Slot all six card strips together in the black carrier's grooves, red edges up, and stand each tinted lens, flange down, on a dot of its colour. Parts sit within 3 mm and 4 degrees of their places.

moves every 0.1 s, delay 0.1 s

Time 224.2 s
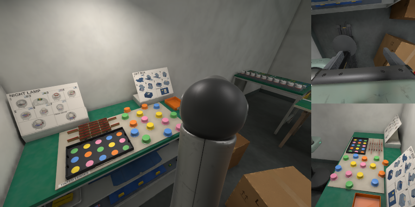C531 R560625369500600500585500552110e523531294

hold
B505500500
B517500500
B533500500
B545500500
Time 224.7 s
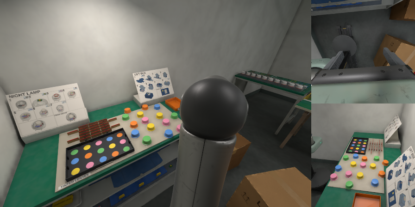C531 R560625369500600500585500552110e523531294

B551499500
B550499500
B543500500
B531500499
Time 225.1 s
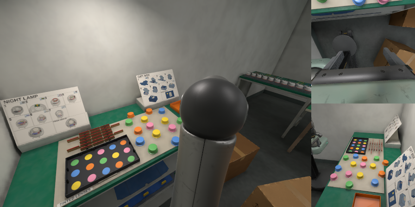C531 R560625369500600500585500552110e523531294

B515500499
hold
hold
hold
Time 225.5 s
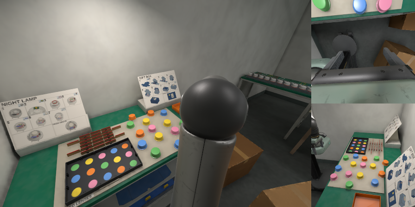C531 R560625369500600500585500552110e523531294

hold
hold
R493502501500497500500
R484504503500493500500
R472507506500489500500
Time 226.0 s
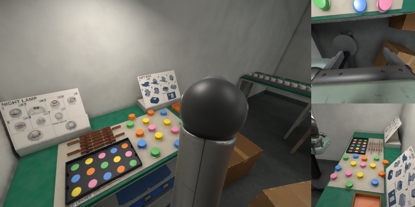C531 R558625369500600500583500555110e522531294

R461509509500487500500
R453511510500486500500
R450512510500486500460
R449513511500486500460
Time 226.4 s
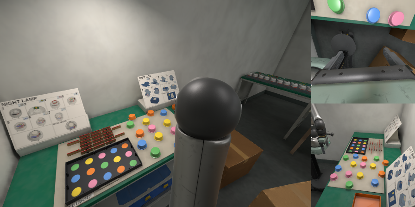C531 R542629372500600500573500569110e520531294

R449513511500486500460
R449513511500486500460
R449512511500486501462
R449512511500486501500
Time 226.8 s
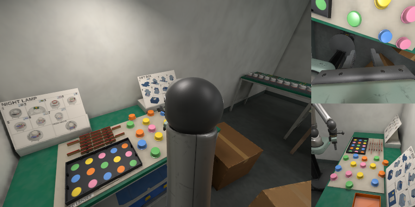C531 R517635378501600500554500584019e514532300

R449513511500486500500
R449513511500486500500
R449513510500486501500
R449512511501486501500
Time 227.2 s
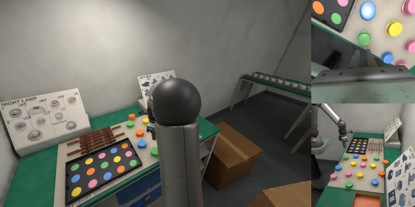C531 R497640382501600499537500593018e509535306

R449512511501486500500
R449512511500486500500
R449513511500486500500
R449513511500486501500
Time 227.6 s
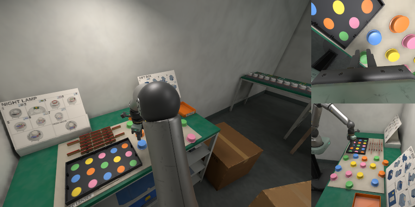C531 R471647388501600500513500599018e498542317

R449512510500486501500
R449512510501486500500
R449513511501486500500
R449513511500486501500
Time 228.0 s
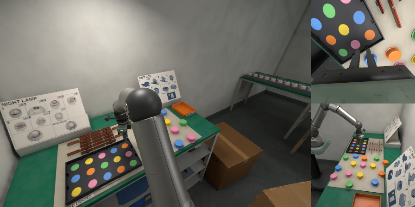C531 R451651391500600500493500600018e490549323

R450513511500486500500
R449512510500486500500
R449513511500486501500
R451513511501486501500
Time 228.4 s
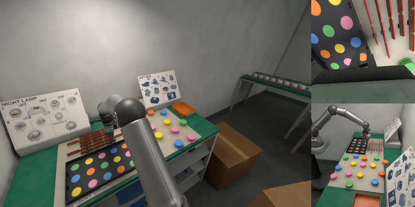C531 R425658397501600499469501595018e476566334

R453513510501487500500
R460516508500489500500
R468519507500491501500
R479514505501494501500
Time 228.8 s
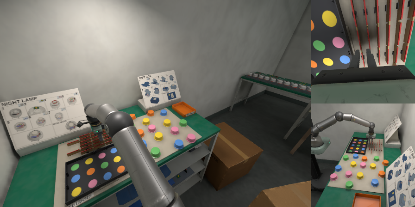C531 R407664400501600499453501588018e467579338

R488509503
R495504501
R499501500500500500500
R500499500
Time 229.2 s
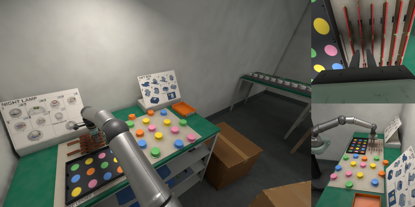C531 R401668402500600500449500586018e462588339

hold
R500501500
R501506500
R501511500
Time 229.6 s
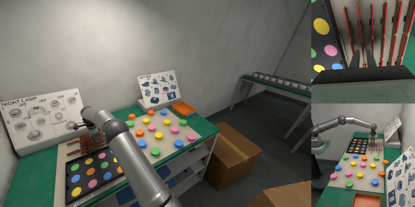C531 R401668402500600500448500586018e462588339

R501513500
R500512500
R500508500
R500504500
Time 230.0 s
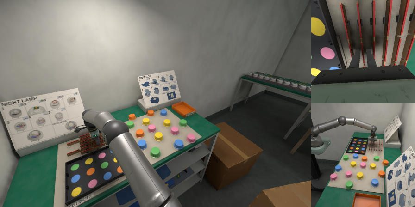C531 R401674402500600500448500586018e462589340

hold
R500501500500500500482
hold
R500500500
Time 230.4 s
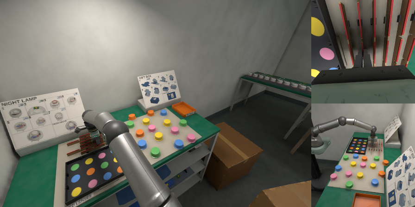C531 R401674402500600500448500586003e462590340

hold
hold
hold
R500493500
R500485500
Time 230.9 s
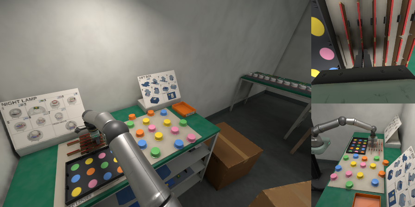C531 R401673402500600500448500586003e462589340

R501476499
R502471496
R506477488
R512487479499500501500
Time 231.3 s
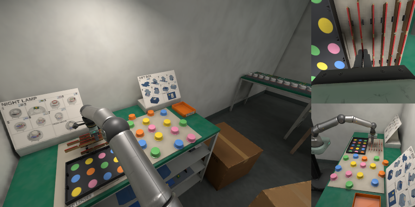C531 R402663399500600500448500586003e464581337

R518495470
R521498464
R522500461
R523500461499499501500
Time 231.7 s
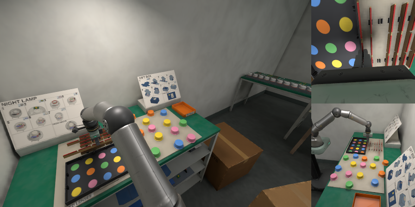C531 R410661386499600500448500586003e470568332

R524500460
R524500460
R522500461499500500500e513475477
R521500463498500501500e513479478
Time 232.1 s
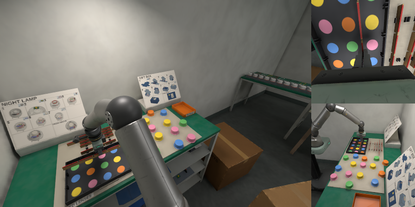C531 R420661369497600499448499585003e478553322

R518502468e512484483
R515505476
R510505484
R505503490
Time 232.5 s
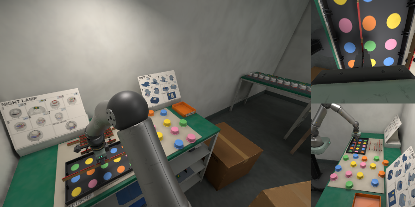C531 R428663356496600498448500585003e483546314

hold
R500501499
hold
R500500500
hold
R501504500
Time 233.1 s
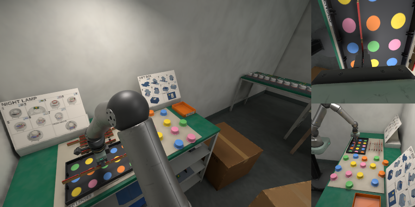C531 R429663354497600498448500585003e484545313

R501509500
R501510501
R501509501
R502507501
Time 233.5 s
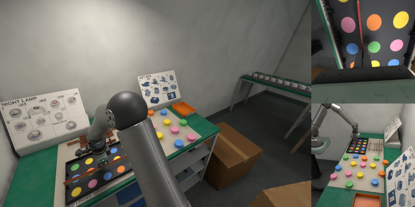C531 R429667354497600498448500585003e483546315

R503505502500500501500
R502505502500500501500
R501507501500500500500
R500510500501500498500
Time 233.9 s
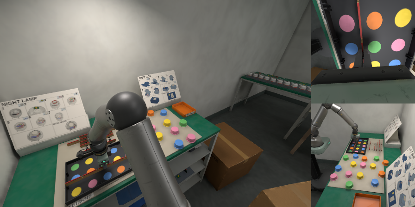C531 R430670355497600498448500585003e482547316

R499511500501500498500
R499511500501500499500
R499509499
R499506499
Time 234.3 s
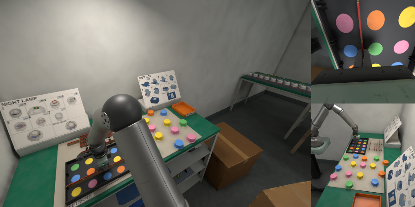C531 R429673355499600500448500586003e479549316

hold
hold
R500500500
hold
hold
